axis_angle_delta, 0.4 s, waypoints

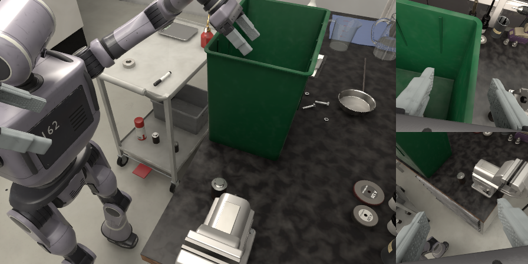R 350 -187 512, 49 53 -69, 72 -69 -2, 94. L 579 330 445, 75 1 -67, 3 -100 1, 75. Camera 739 -416 870, -27 64 -72, 92 39 0

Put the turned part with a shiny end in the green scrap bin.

right position: 0.1 -0.1 0.0
left position: -0.4 -8.9 -2.7; rotation: 0.15 -0.96 -0.22 5.5
